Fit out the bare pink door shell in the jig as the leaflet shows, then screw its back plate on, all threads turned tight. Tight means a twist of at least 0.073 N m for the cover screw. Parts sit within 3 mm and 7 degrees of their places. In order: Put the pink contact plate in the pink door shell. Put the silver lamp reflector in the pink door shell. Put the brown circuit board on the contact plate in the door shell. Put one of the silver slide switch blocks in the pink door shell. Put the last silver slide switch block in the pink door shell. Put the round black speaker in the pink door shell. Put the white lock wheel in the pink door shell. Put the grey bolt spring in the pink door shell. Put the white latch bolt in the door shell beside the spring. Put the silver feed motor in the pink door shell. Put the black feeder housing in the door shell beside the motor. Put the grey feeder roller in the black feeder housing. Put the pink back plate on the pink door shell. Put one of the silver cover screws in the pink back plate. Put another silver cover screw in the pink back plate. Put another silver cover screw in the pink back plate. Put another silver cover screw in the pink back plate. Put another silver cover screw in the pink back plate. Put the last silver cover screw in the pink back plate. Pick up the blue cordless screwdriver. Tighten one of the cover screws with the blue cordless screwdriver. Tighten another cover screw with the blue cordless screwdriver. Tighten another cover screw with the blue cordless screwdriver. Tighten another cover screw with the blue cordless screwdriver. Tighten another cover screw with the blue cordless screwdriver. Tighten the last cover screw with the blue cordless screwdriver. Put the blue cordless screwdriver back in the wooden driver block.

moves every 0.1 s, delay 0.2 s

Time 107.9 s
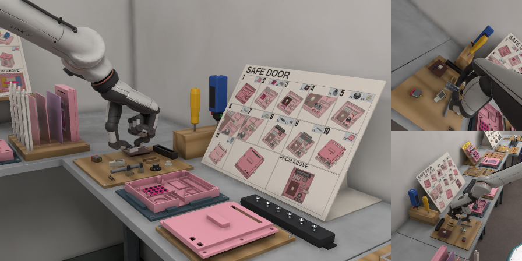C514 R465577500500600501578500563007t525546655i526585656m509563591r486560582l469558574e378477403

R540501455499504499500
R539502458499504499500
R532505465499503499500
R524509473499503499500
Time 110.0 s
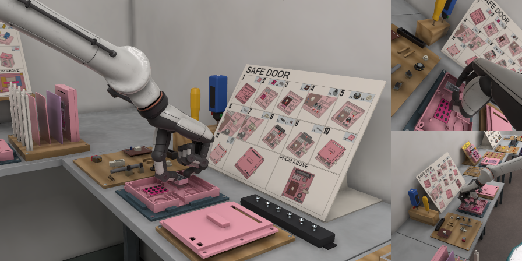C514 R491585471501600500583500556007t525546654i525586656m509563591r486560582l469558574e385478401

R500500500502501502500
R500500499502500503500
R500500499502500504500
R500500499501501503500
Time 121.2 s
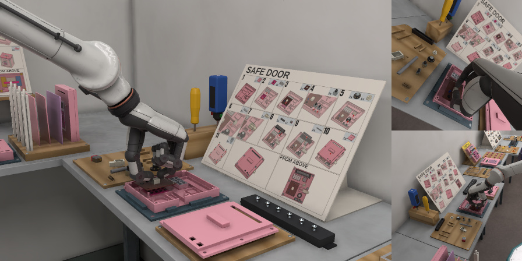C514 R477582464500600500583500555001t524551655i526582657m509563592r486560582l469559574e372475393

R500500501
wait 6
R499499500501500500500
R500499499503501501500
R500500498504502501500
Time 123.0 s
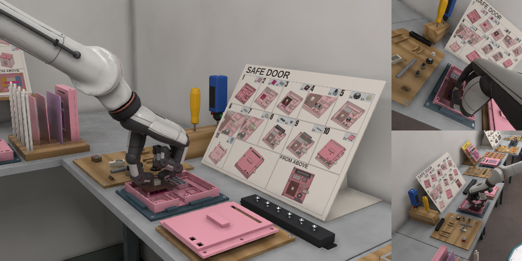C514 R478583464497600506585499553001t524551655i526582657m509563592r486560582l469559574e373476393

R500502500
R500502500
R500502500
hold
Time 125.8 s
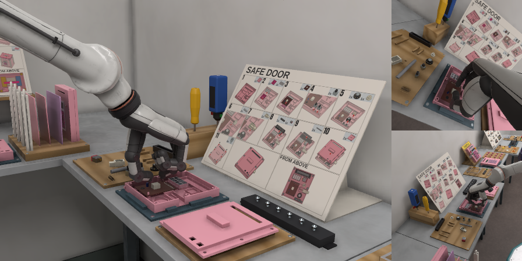C514 R478580464498600506585499553004t524548655i526585657m509562605r486557593l470555585e371475392

R500496500
hold
hold
Rt500499502i499502503
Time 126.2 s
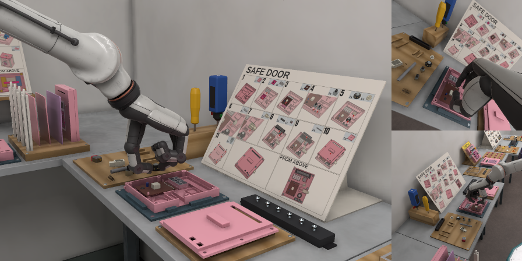C514 R478577464497600506585499553004t524548655i526585657m509562605r486557593l470555585e370475392

Rt500490511i496515514
Rt500472521i495538521
Rt498449518i496551514
Rt499454508i500541502
Rt498469499
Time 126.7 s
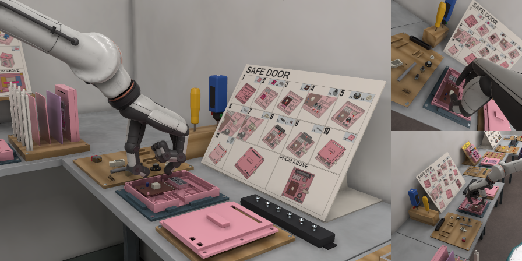C514 R478578464497600506585499553057t524516677i520627679m509562605r486557593l470555585e370475392

Ri501508498
Rt499494499
hold
hold
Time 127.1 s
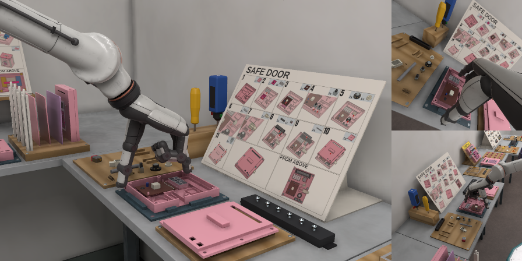C514 R478577464497600506585499553098t522485676i521648676m509562605r486557593l470555585e370475392

R500497500t500506502i500491502
R499493501t500512502i500485502
R498490503500504500500t500514501i500484501
R496490505500508500500t500509499i500488500
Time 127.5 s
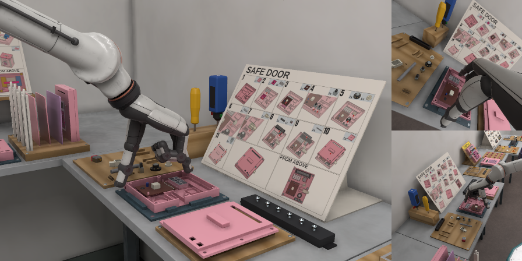C514 R478577464497600506585499553092t522488676i521642678m509562605r486557593l470555585e370475392

R495492508499511499500t499508499i500489500
R494494510499514499500t499511500i500488500
R494496511499515499500t500513500i500488500
R493497512499517499500t500512500i500488500
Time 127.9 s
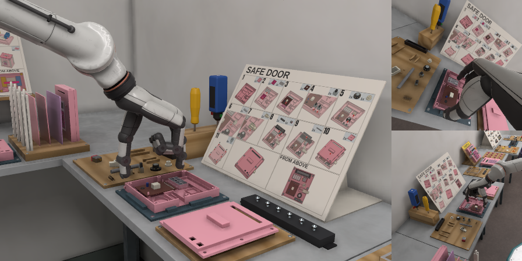C514 R476573467499600506593499538065t521505676i521621678m509562605r486557593l470555585e368475391

R492499513499518499500t500511500i500488500
R492500514499519499500t500511500i500488500
R491500516498523499500t500510500i500488500
R489500520498528499500t500510500i500488500
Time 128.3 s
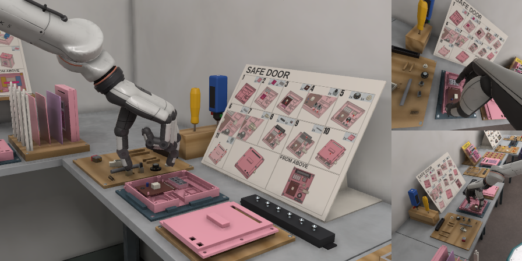C514 R473572473502600506599497511041t521521677i521605678m509562605r486557593l470555585e369475393

R488500523498532499500t500510500i500487500
R488501523497532500500t500510500i500487500
R488501523497532500500t500511500i500494500
R488501524497533501500t500511500i500496500
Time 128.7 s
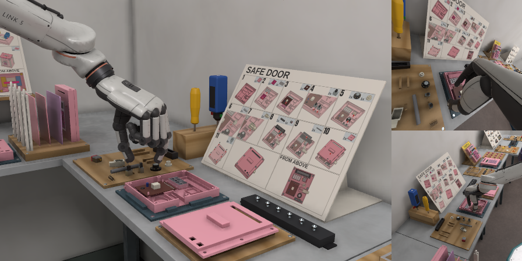C514 R469571482506600502594495466021t521534677i522589679m509562605r486557593l470555585e377477406

R488502523497532501500t500511500i500498500
R488502523497532501500t500502499i501493498l500501499
R489503520498528502500t501511496i502485495m500500496r500501497l501501497
R490504517498523502500t500501500i500500499m499500500r500500501l501500500
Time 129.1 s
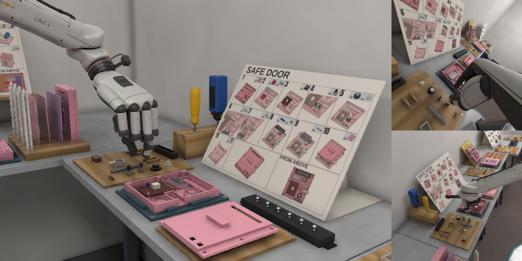C514 R464571492507600496565493425006t521546676i522584678m509562605r486557593l470555585e386486427

R493505511499516502500t500507499i500498499m500500499r500500499l500500499
R496505506500510502500t501512497i501492497m500500496r500501496l500501497
R498502502500505502500t502517495i503485495r500500496l501501496
Rt501509497i501492497m500500495r500500496l501501496
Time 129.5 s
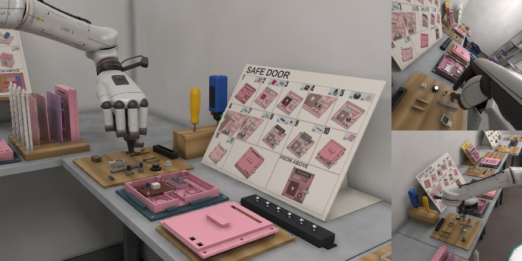C514 R461573497505600494543492410000t522555674i524575675m509562602r486557591l469556582e392494439

R499500499500500501500t499491503i498512504m500499505r500500503l500498504
R499500499i498513504m500499505r500500503l501498504
Ri498511503m500499504r500500503l501499503
Rm500501502r500500503l500501502
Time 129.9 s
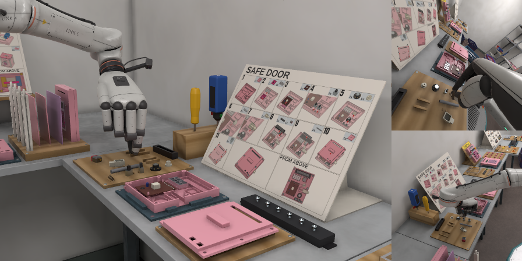C514 R461573497503600493542492410000t521550676i523582678m509561604r486557591l470555583e392495440

hold
Rl500500501
hold
hold
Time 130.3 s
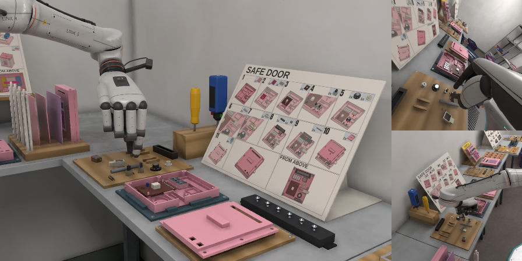C514 R461573497503600493542493410005t521547677i522586678m509562606r486557594l470555585e392495440

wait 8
R500499498
hold
hold
hold
hold
hold
hold
R502500499
R504501499500501500500
R506504499
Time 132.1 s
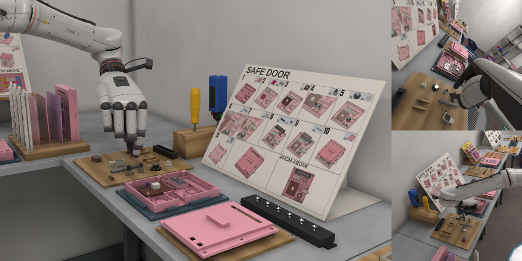C514 R461573497503600493542493410005t521547677i522586678m509562606r486557594l470555585e392495439

R507507499500501500500
R506509499
R504510499500501499500
R502509499
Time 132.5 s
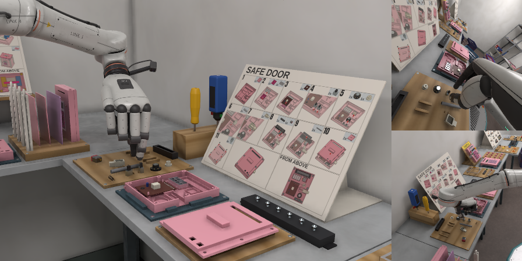C514 R464576497503600493541492409005t521547677i522586678m509562606r486557594l470555585e394497441

R501508500
R500506499501500500500
R499503499
R499500499
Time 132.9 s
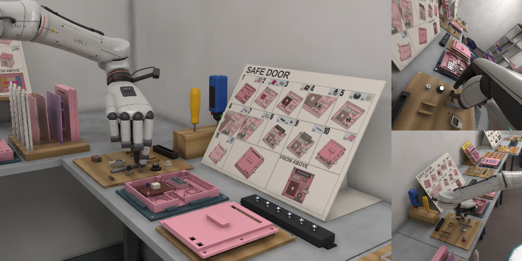C514 R465580497503600493540492409005t521547677i522586678m509562606r486557594l470555585e395498442

hold
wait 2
Rt500505500i501495500
hold
Rt500505500i500495500
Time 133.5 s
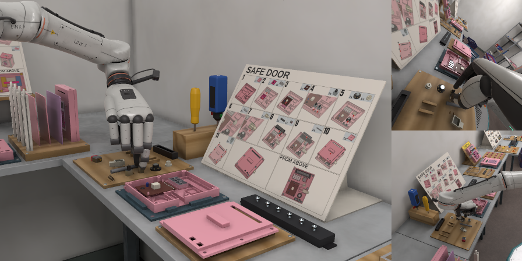C514 R465581497503600493540493409003t521549677i522585678m509562606r486557594l470555585e395498442

Rt500505500i500495500
Rt500505500i501495500
Rt500502499i500498499
Rt501503498i501496498m500500497r500501497l501501497
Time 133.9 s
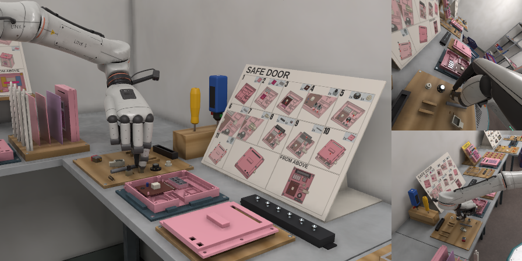C514 R465581497503600493540493409000t521554677i523580679m509562606r486557594l470555585e395498442

Rt500503498m500499495r500500496l501500496
R500498499t500506499i501494499r500500496l501500496
R500496499m500500496r500501496l500501497
R500493499
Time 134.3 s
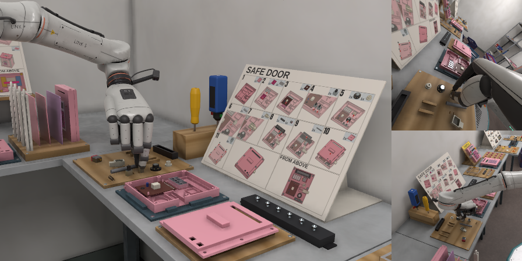C514 R465581497503600493540492409000t521553676i523579678m509561601r486557590l470556581e395498442

R499489499m500501497r500501498l500501498
R500486498
R500483497
R502483492
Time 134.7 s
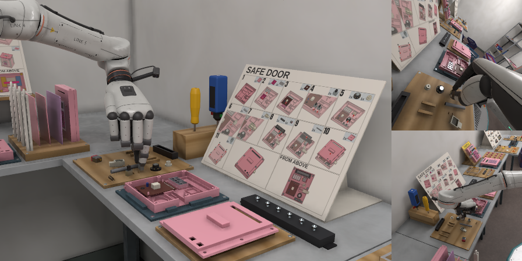C514 R465577497503600493540493409000t521554677i523579679m509562598r486558587l470557579e395497441

R504486483500499500500
R506490471500497500500
R509493459500496500500
R512496450500495500500
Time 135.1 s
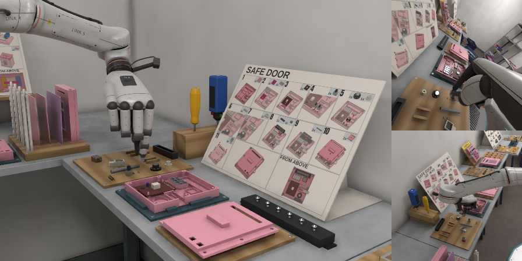C514 R466571492503600494541493409000t521554677i523579679m509562597r486558587l470557578e393492435

R513499444499495500500
R513500443499495500500
R514500442500495500500
R512501446500495499500t502505498r499501499
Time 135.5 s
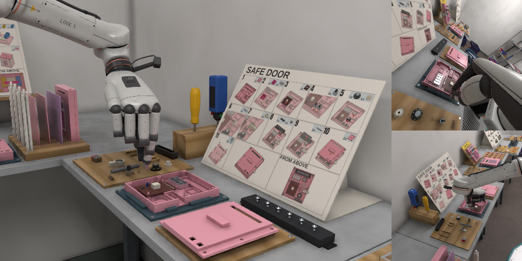C514 R472571467503600494549493413000t521554677i523579679m509562597r486558587l470557578e388483418

R509504456499496499500
R507506468
R505507479498499499500
R502507489499499499500
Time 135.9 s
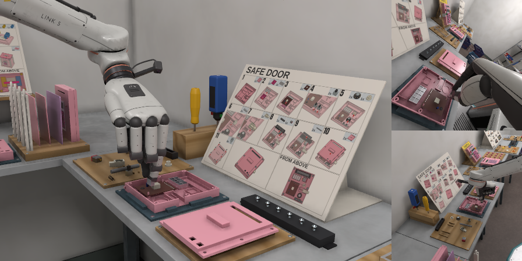C514 R477573447504600495555494416000t522554677i523579679m509562597r486559586l469557578e383478406

R501506495
R500503499
R500501501499500500500
hold
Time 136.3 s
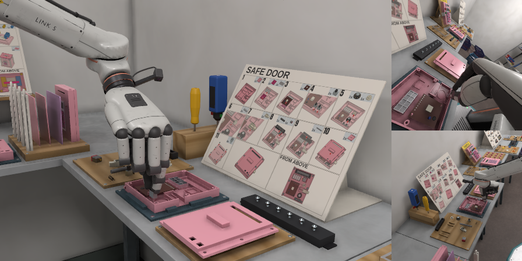C514 R478575444504600494555493417000t522554677i523579679m509562597r486559586l469557578e382478405

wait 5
R499500500
hold
hold
hold
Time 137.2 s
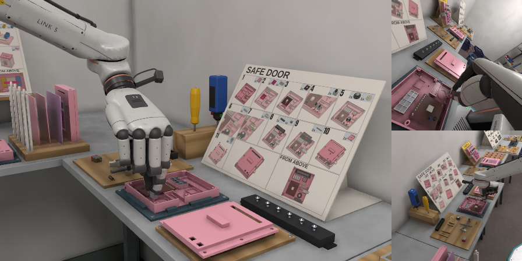C514 R478576444504600494556492417000t522554677i523579679m509562597r486559586l469557578e383478406

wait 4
R499501500500501499500
R498503501500501498500
R498504501
R499504500499501499500
R499504499499501499500
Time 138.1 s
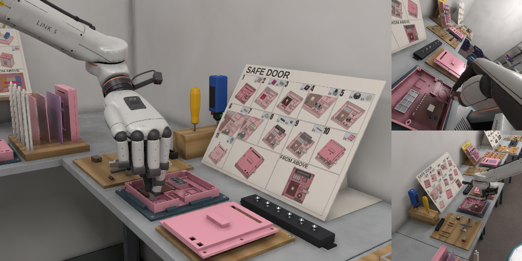C514 R477577445506600494555491417000t522554677i523579679m509562597r486559586l469557578e383478406

R499503500
R499502499
R499502499
R500502498
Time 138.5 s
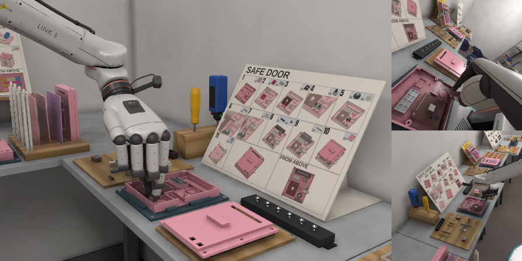C514 R477578445507599493554490416000t522554677i523579679m509562597r486559586l469557578e383479407

hold
R499501499
hold
hold
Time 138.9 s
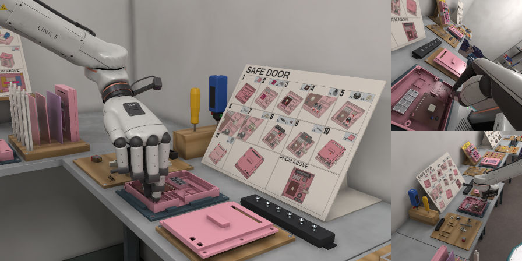C514 R477579444507600493554490416000t522554677i523579679m509562597r486559586l469557578e383479407

R500499500t500504499
hold
hold
hold
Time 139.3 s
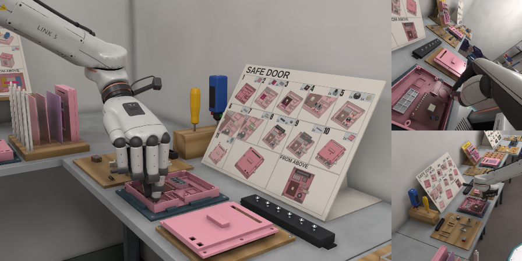C514 R477579444507600493554490416000t522553677i523579679m509562597r486559586l469557578e383479407

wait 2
Rt500502499i500498499
Rt500499500i500501500
hold
Rt500499500i500502500
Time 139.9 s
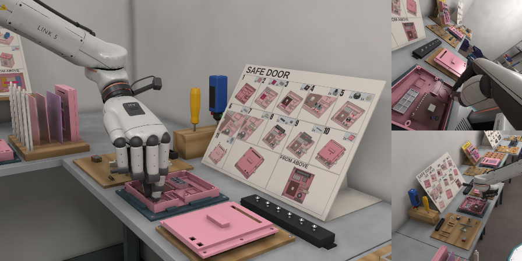C514 R477579444507600493554490416000t522552677i523579679m509562597r486559586l469557578e383479407

Rt500498500i500502500
Rt500496500i499503500
Rt500496500i499503500
hold
